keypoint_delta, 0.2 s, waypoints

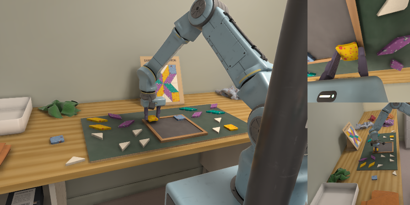R -15 362 871, 0 100 0, -92 0 -39, 45. Base. Camera 405, 1 32 95, 100 -4 0

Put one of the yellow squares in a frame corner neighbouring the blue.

R500502502497500499505500502 B500500500
